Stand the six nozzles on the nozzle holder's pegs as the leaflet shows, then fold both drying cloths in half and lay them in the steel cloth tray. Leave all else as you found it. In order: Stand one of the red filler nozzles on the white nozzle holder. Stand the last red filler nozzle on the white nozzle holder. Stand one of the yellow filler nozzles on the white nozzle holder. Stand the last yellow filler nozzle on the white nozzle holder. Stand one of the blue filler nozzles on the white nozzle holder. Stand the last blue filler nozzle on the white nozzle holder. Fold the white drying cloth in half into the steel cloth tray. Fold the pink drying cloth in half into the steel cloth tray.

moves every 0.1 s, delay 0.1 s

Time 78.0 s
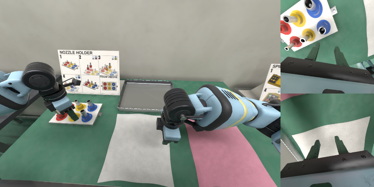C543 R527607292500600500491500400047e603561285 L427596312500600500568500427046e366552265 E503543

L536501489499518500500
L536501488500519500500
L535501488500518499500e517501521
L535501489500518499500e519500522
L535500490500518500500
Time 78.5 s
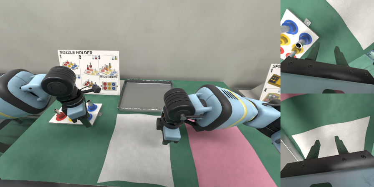C543 R527606292500600500492500400047e603561286 L446596305500600500540500408046e375554276 E503543

L536500489500519500500
L535501489500519500500
L535501489500518500500
L535502489500518499500
L533509490500517499500
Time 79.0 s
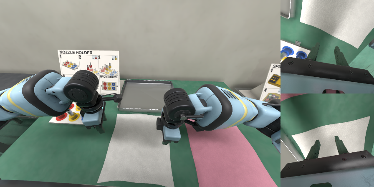C543 R527606292500600500492500400047e603561285 L465596299500600500507500400046e390556289 E503543

L527518491500514500500
L517523494500509500500
L508524497e505510501
L502515500500501500500
L500505500
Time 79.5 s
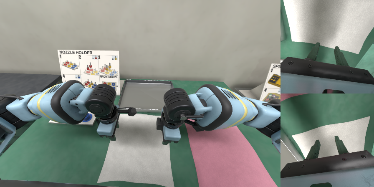C543 R527606292500600500492500400047e603561285 L474606296500600500492500400046e397561292 E503543

hold
hold
R500512499 L500511501
R499524499500500499500 L501523501
R500530499 L501528501499500499500
R500527499 L501526501
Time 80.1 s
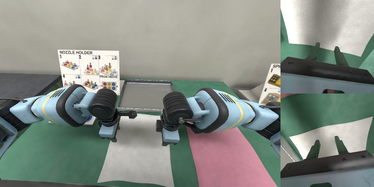C543 R527613291500600500492500400047e603565285 L474613296500600500492500400046e397566291 E503543

R500521499 L500520500
R500513500 L500513500
R500507500 L500506500
hold
hold
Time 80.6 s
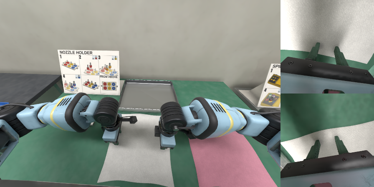C543 R527620291500600500492500400046e603568284 L474620297501600500492500400046e396569290 E503543

R500502500499500500500 L500504501501500500500
R500502499498500500500 L500504501502500500500
hold
R500502500499500500497
R500502500499500500492 L500504501500500500492
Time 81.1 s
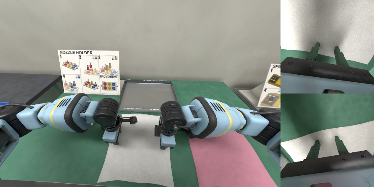C543 R527620291500600499492499400047e603568284 L474620297501600501492501400046e396569290 E503543

hold
R500502499499500500492 L500504501501500500492
L500504501501500500492
R500502499499500500492
L500504502501500500492
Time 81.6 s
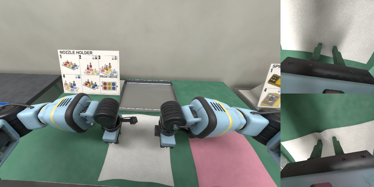C543 R527620291500600499492499400026e603568284 L474620297500600501491501400033e397569290 E503543

R500502499499500500492
L500504502501500500492
R500502501499500500492
Re501497501 L500504502501499499492
R500502501500501500496
